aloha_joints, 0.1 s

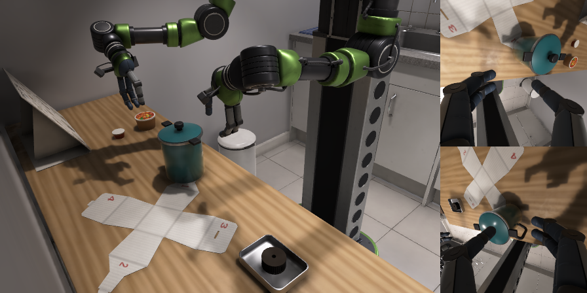R joints 22 23 72 65 -113 85, 570 -256 1048, -1 43 -90, 2 -90 -43, 59, tips 0 -39 145, 12 37 146, -12 37 146. L joints -5 1 103 64 -91 105, 472 29 1054, 1 -42 -91, 2 -91 42, 60, tips 0 39 146, 12 -38 147, -12 -38 147. Torso joints 815. Base. Camera 908 677 1440, -48 -71 -51, -80 59 -7
[-0.084, 0.022, 1.790, 1.123, -1.582, 1.829, 0.47, 0.000, 0.039, 0.146, 0.012, -0.038, 0.147, -0.012, -0.038, 0.147, 0.376, 0.405, 1.259, 1.141, -1.966, 1.486, 0.47, 0.000, -0.039, 0.145, 0.012, 0.037, 0.146, -0.012, 0.037, 0.146, 0.815, 0.000, 0.000, 0.000]

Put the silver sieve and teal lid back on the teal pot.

[-0.083, 0.020, 1.794, 1.123, -1.583, 1.829, 0.47, 0.000, 0.039, 0.146, 0.012, -0.037, 0.146, -0.012, -0.037, 0.147, 0.374, 0.400, 1.267, 1.142, -1.965, 1.490, 0.47, 0.000, -0.039, 0.145, 0.012, 0.038, 0.146, -0.012, 0.037, 0.146, 0.815, 0.000, 0.000, 0.000]
